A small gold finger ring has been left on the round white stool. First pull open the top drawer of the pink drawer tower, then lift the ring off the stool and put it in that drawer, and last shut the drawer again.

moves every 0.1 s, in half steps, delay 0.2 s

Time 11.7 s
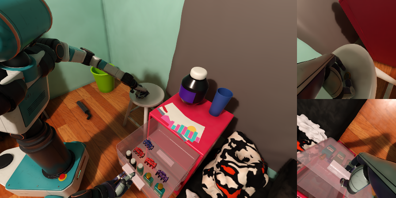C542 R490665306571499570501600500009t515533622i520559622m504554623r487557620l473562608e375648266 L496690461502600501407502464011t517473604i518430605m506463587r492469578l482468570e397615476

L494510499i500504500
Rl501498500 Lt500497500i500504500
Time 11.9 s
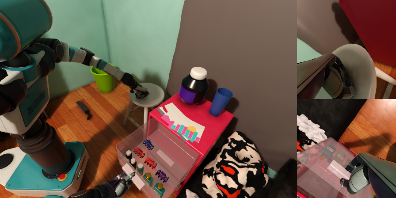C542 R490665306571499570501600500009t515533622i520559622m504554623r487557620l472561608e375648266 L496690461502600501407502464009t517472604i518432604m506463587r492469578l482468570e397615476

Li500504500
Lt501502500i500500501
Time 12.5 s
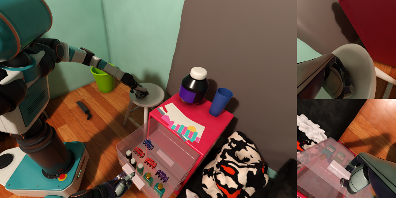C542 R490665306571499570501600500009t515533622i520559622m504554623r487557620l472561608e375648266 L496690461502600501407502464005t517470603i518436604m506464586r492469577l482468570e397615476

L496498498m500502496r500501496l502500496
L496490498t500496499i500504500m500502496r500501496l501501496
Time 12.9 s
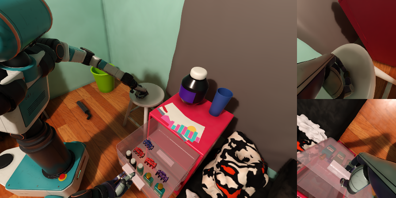C542 R490665306571499570501600500009t515533622i520559622m504554623r487557620l473562608e375648266 L495690460501600501407501464002t518468603i518437604m506467581r492470573l483469564e397615476

L500476500t500493497i502508496m500501496r500501496
Ri500492498l501498500 L500470500t500495498i501506497m500501496r500501496l500500498
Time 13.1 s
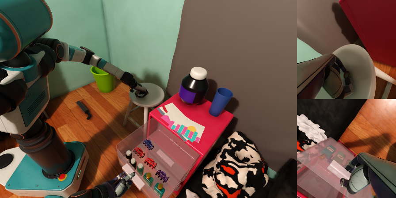C542 R490665306571499570501600500009t515533622i520559622m504554623r487557620l472562608e375648266 L495688460501600501407501464001t518468604i518437605m507467578r492471570l484470562e397614477

L500464500t500497499i501504498r500500497l501499498
L500466500m500499498l501499500e502470514
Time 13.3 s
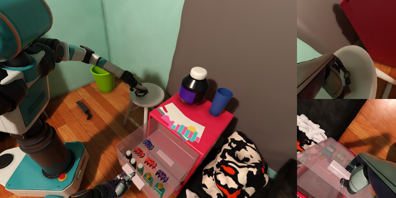C542 R490665306571499570501600500009t515533622i520559622m504554623r487557620l472561608e375648266 L495685460501600501407501464001t518468604i519437605m507468576r492472568l483470560e397612478

Rl500495499 L498480499m500499500r499499499l501500502
hold
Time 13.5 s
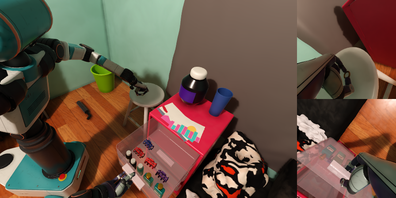C542 R490665306571499570501600500009t515533622i521560622m504554623r487557620l473562608e375648266 L495681460501600501407501464001t518468604i518437605m507468574r492472567l483469559e397610479

hold
Rr500499500l501498500 L499498502
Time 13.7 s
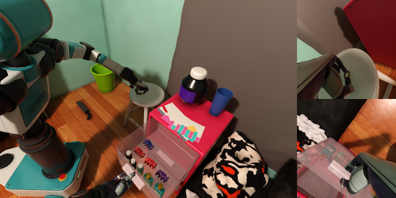C542 R491665306571499570501600500009t515533622i521560622m504554623r487557620l472561608e375648266 L495680460501600501407501464001t518468604i519437605m507468574r492471567l483469559e398607480

L500496500
L502486492499502497500
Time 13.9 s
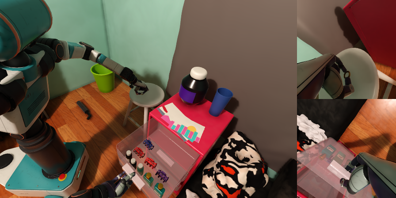C542 R490665306571499570501600500009t515533622i521560622m504554623r487557620l472561608e375648266 L495680460501600501407501464001t518468604i519437605m507467574r492471568l483469560e397607480

R497498501t500520492r501497499l500495499 L500470480501506494500
L498444466503510488500
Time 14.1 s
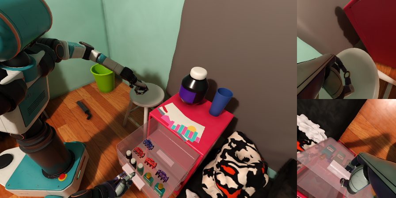C542 R490665306571499570501600500009t515533622i521560622m504554623r487558620l473562608e375648266 L495679460501600501407501464001t518468604i519437605m507467574r492471568l483469560e397607480

L496424452505514485500
Rl501498500 L496412443504516482500
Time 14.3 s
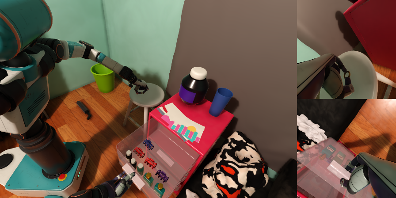C542 R490665306571499570501600500009t515533622i521560622m504554623r487557620l472561608e375648266 L495675458504600501406505467001t518468604i519437605m507467574r492471568l483469560e397606481

L495412440505516480500t500496498i501505497
L493416433504518482500t500495498i501506497m500500499r500500497l500499500
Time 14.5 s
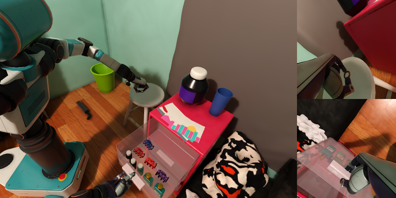C542 R490665306571499570501600500009t515533622i521560622m504554623r488557620l472561608e375648266 L495666452511599503405511472001t518468604i519437605m507467574r492471568l483469560e396601483

Rr500498500l500495499 L494426422503520484500i501507497m500500498l500500499
L497444411502520486500t500494497m500500497r500500497
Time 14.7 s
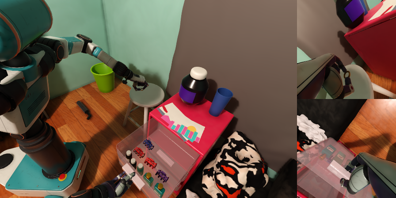C542 R490665306571499570501600500009t515533622i521560622m504554623r488557620l473562608e375648266 L495656445519598504404519479001t518468604i519437604m507467574r492471568l483469560e395597484

L498460400501520487500r500500497l501500499
Rr500496499l501498500 L498476394500520491500t500495498i501506497e526578468
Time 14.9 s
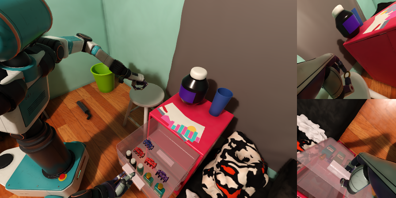C542 R490665306571499570501600500009t515533622i521560622m504554623r488558620l472561608e375648266 L495649436525597503404525486001t518468604i519437605m507467573r492471566l483469558e396595485

L497488391499520493500t500497499i501504498m500500501r500499498l501500501e534580460
L497494391499520493500m500500502r500499500l501500502
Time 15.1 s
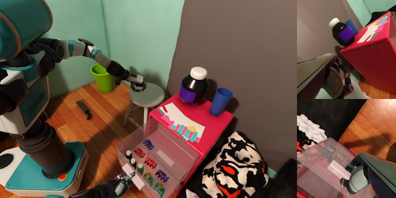C542 R490665306571499570501600500009t515533622i521560622m504554623r487557620l472561608e375648266 L494646428528596502404528492001t518468604i519437605m507467571r492471565l483469558e397603482

Rl500495499 L497494391499520493500m500500503l501500503
L499494392499520493500t500497498r499500501
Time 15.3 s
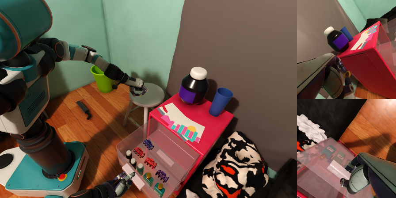C542 R490665306571499570501600500009t515533622i521560622m504554623r487557620l473562608e375648266 L494644413531595499405531501001t518468605i519437605m507467572r492471565l483469558e401611478

L497496391498520495500
Rl500498500 L497496391498520495500e545558435
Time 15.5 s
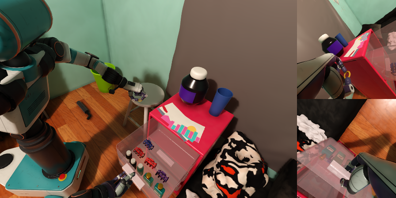C542 R490665306571499570501600500009t515533622i521560622m504554623r487557620l472561608e375648266 L494644401534594497406534508001t518468605i519437605m507467573r492471566l483469559e405620472

L499494392498520495500e549550432
L507494393502520496500e560540428
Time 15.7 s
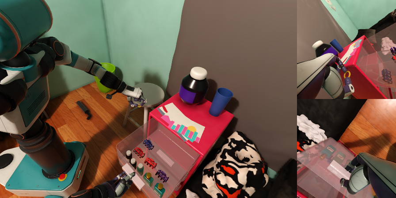C542 R490665306571499570501600500009t515533622i521560622m504554623r487557620l472561608e375648266 L494643388535593494408536514001t518468604i519437605m507467574r492471567l483469559e410628465

Rl501495499 L520494395504522502500
L538492399509524509500i500505497m500500501l501500502
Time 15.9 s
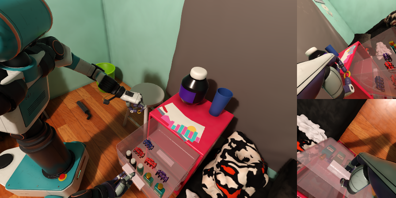C542 R490665306571499570501600500009t515533622i521560622m504554623r487557620l472562608e375648266 L494643376536593491410537521001t518468604i519437605m507467574r492471567l483469559e415634457

L551492404513526515500t500496498i500506497m500499500r500500498l501500501
Rl500497500 L560490418514526517500t500495498m500500498r500500497l500500499
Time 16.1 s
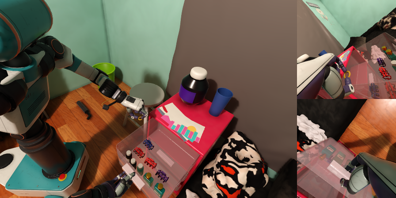C542 R490665306571499570501600500009t515533622i521560622m504554623r487557620l472561608e375648266 L497642365534593490411535530001t518468604i519437605m507467574r492471567l483469559e423637449

L564490428517526521500t500494497i501507496m500500497
L568492434518524524500t500493497i501508496m500500497r500500496l501500498
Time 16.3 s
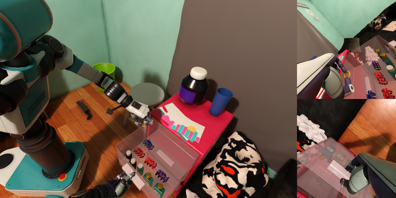C542 R490665306571499570501600500009t515533622i521560622m504554623r487557620l472561608e375648266 L503642355528596493413528540001t518468604i518437605m507467574r492471567l483469560e434637439

Rl500495499 L570492435516524523500i502509495
L568492439517524521500
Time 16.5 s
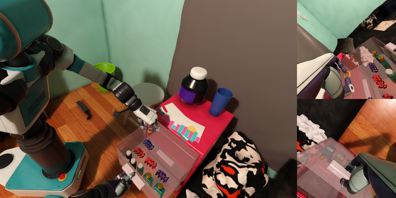C542 R490665306571499570501600500009t515533622i521560622m504554623r487557620l472562608e375648266 L510641347519598498415518550001t518468604i518437605m507467572r492471566l483469558e445633431

L563492445516520518500m500500499
Rl501497500 L545494459511514514500
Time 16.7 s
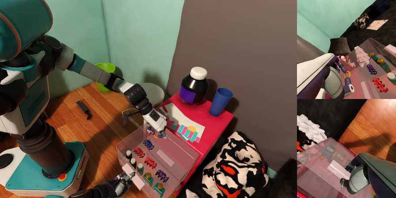C542 R490665306571499570501600500009t515533622i521560622m504554623r487557620l472561608e375648266 L517640340511599503419507559002t518468605i518437605m507467571r492471564l483469557e454628422

L527496475507510510500
L514498489
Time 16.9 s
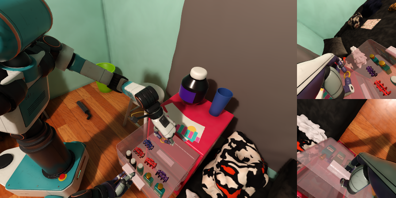C542 R490665306571499570501600500009t515533622i521560622m504554623r487557620l472561608e375648266 L524640334504600508423498564002t518468605i519437605m507467570r492471564l483469557e461621414

Rl501495499 Lt500494497i501507496
Lt500496498i501505498
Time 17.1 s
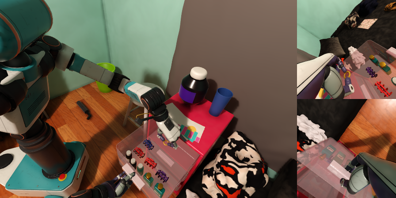C542 R490665306571499570501600500009t515533622i521560622m504554623r487557620l472562608e375648266 L526639332501599510426494567002t518468605i519437605m507467570r492471564l483469557e464618409

Lt500497498i501504498m500500502r499499500l501500502
Rm500494497l500497500 L499500502m500500503r499499501l501500503
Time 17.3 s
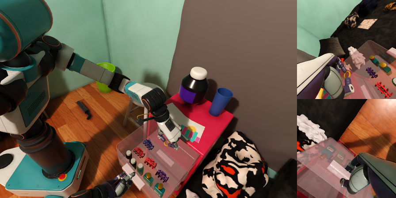C542 R490665306571499570501600500009t515533622i521560622m504554623r487557620l472561608e375648266 L526639332501599510426494567002t518468605i518437605m507467570r492471564l483469557e465617408

R499496502 L501510498503500499500m500500503
L503528497505500498500m500500503r500500501l501499503
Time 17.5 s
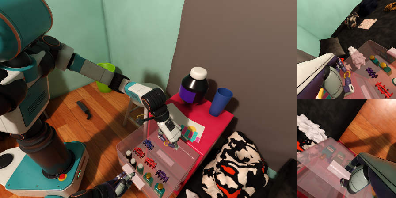C542 R490665306571499570501600500009t515533622i521560622m504554623r487557620l472561608e374648266 L526640332502599510426494567002t518468605i519437605m507467571r492471565l483470557e464617408

Rt501519493l501495499 L508552493510500498500
R498498504 L511574490514500498500e497506479
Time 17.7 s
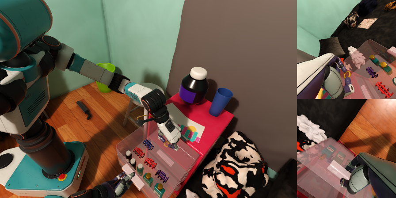C542 R490665306571499570501600500009t515533622i521560622m503554623r487557620l472562608e374648266 L526641332502599511426494567002t518468604i519437605m507467573r492470566l483469559e464617408

L513588486516500499500i500505497
Rm501494498l500497500 L511590490517500497500t500496498i500506497m500500499r499500498
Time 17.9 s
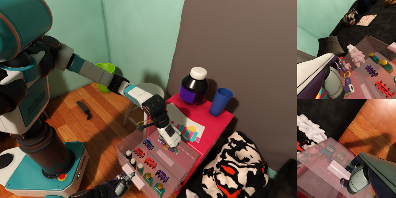C542 R490665306571499570501600500009t515532622i521560622m503554623r487557620l472561608e375648266 L527648331503599516426491566002t518468604i519437605m507467575r492471567l483469560e464618406

L511590494515502496500t500495498m500500498r499500497l500500499
L513586501512502497500t500494497i501507496m500500497r500500496
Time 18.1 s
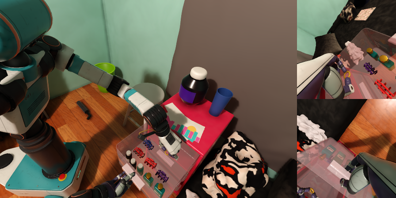C542 R490665306571499570501600500009t515532622i521560622m503554623r487557620l472561608e375648266 L529658330503597522426487566002t518468604i518437605m507467575r492471567l483469560e463619403

Rl501495499 L512582508510502498500t500493497i501508496m500500497l501500498
L512576512508500497500i502509495
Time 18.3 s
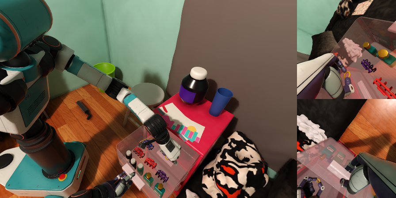C542 R490665306571499570501600500010t515532622i521560622m504554624r487557620l472561608e375648266 L531668330504596528426484565002t518468604i518437605m507467573r492471566l483469559e462621399

L512566512505500498500m500500498r500500498
R499496502l501497500 L512556512503500499500
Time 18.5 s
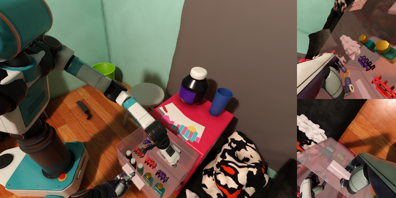C542 R490665306571499570501600500010t515532622i521560622m504554624r487557620l472561608e375648266 L532677331504595531426482565002t518468605i518437605m507467571r492471565l483469558e461622396

L512548512
L511544514501500498500e504494491
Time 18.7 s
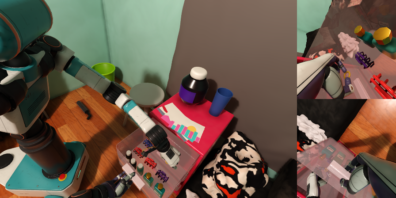C542 R490665306571499570501600500010t515532622i521560622m504554624r487557620l472561608e375648266 L534684332505594533426481565002t518469605i518437605m507467570r492471564l483469557e460623394

Rt500520493i500491497l500495499 L510538511i501507496e508488493
L510534511t500494497e507488490
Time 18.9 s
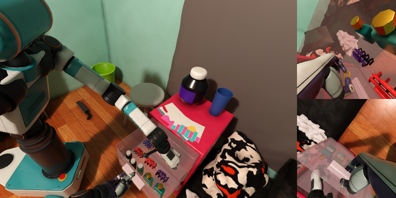C542 R490665306571499570501600500010t515532622i521560622m504554624r487557620l473561608e375648266 L535689334505594533426481564002t518469605i519437605m507467570r492471564l483469557e459624392

L507526508t500495498i501506497e506490492
Rm501493497l501497500 L506516507t500497498i501504498m500500501l501500501e504494495
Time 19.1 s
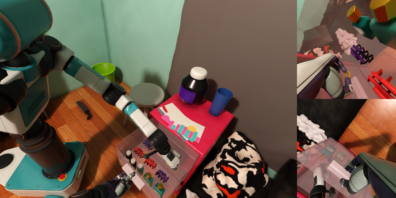C542 R490665306571499570501600500009t515532622i521559622m504554624r487557620l472561608e375648266 L536693335505594534426481564002t518469605i518437604m507467570r492471564l483469557e460622391

Lm500500503r499500500l501500503
Lm500500504r499500501
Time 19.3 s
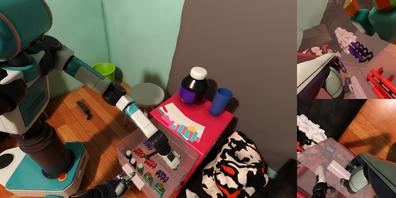C542 R490665306571499570501600500009t515532622i521558622m504554624r487557620l472561608e375648266 L537697336505594534426481564002t518469605i518437604m507467570r492471564l483469557e461621390

Ri499493498r501496499l501495499 L500496500r499500501l501500503
hold
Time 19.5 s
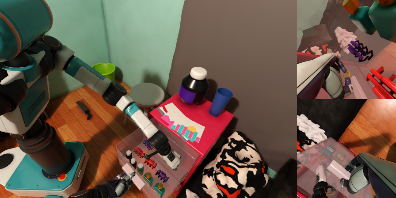C542 R490665306571499570501600500009t515533622i522559622m504554624r487557620l472562608e375648266 L537697336505594534426481564002t518469605i519437605m507467572r492471565l483469558e461621390

R497498503 L500498500t500498499i500503498l500500502
R497498501l500497499 L499498497t500499500i500501500l501500500
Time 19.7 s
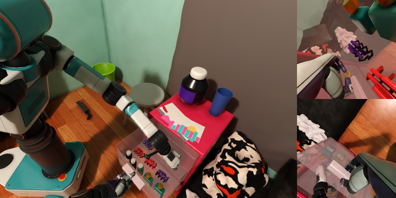C542 R490665306571499570501600500009t515533622i521559622m504554624r487557620l473561608e375648266 L537697336505594534426481564002t518469604i519437605m507467574r492471566l483469559e461621390

Lt500501500i500499500m500500499r500500499l500500499
hold
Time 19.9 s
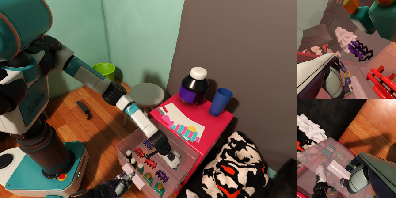C542 R490665306571499570501600500009t515533622i521559622m504554624r488557621l472561608e375648266 L537697336505594534426481564002t518469604i518437604m507467574r492471567l483469559e461621390

Rr500495498l501499500 Lt500502500i500498500m500500501r500500501l500500501
L499498502t500505500i499495501m500499507r500500503l500499504
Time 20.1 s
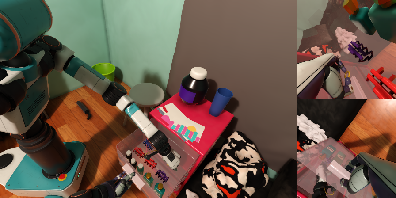C542 R490665306571499570501600500009t515533622i521559622m504554624r488557621l472562608e375648266 L537697336505594534426481565002t518469604i518437605m507467573r492471566l482469559e461621390

Lt500505500i499494501m500498510l500499508
Lm499497509r500500503l500500505
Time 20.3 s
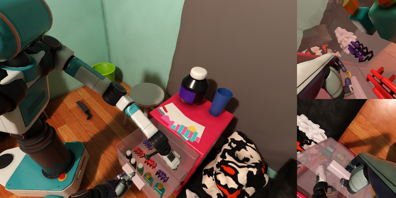C542 R490665306571499570501600500009t515533622i521559622m504554624r487557621l473562608e375648266 L537697336505594534426481565004t518470604i518435605m507467574r492471567l482469559e461621390

Lm499498506r500499503l501500506
Lr500499503l500499506
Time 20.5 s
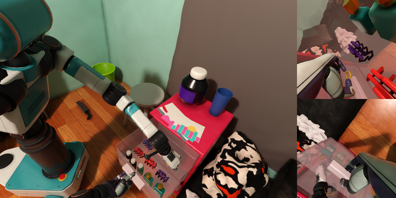C542 R490665306571499570501600500009t515533622i521559622m504554624r487557620l473562608e375648266 L537697336505594534426481565009t518473604i518432605m507466580r492471569l482469562e461621390

Lm500499502r499499503
Rt500519493l500497500 L496488498r499499503
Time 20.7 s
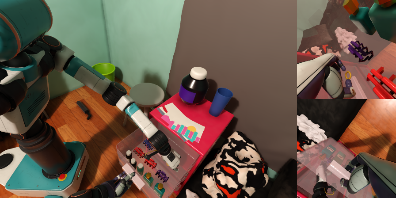C542 R490665306571499570501600500009t515533622i521559622m504554624r487557620l473562608e375648266 L537697336505594534426481565012t518474604i517430605m506465585r492470572l482469566e461621390

L492474494m500499501r499499503l501499502
L488452488
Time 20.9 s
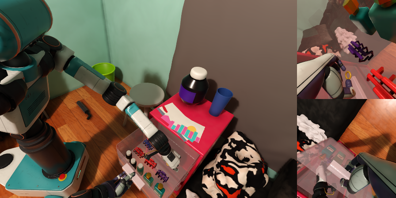C542 R490665306571499570501600500009t515533622i521559622m504554624r487557620l473562608e375648266 L537697336505594534426481565012t518474604i517430606m506464586r492469575l481468569e461621390

Rl500494499 L482434483
L479418479497500501500r500500501
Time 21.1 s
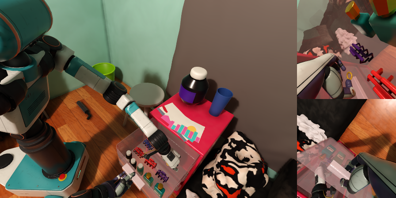C542 R490665306571499570501600500009t515533622i521559622m504554624r487557620l472562608e375648266 L536693335505594534426481564013t518474604i517430606m506464586r491469577l481468570e461621392

L478410481495500502500
Rr501496499l501497499 L481402484490500502500e516476532
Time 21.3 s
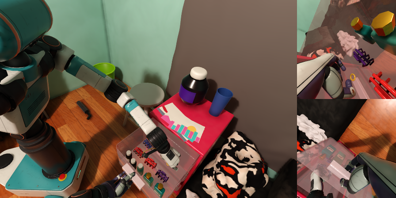C542 R490665306571499570501600500009t515533622i521559622m504554624r487557620l472561608e375648266 L534685333506594533426482565013t518474604i517430606m506464586r491469578l481468570e462620395

L484396486486498502500e518472533
L489394491483498503500
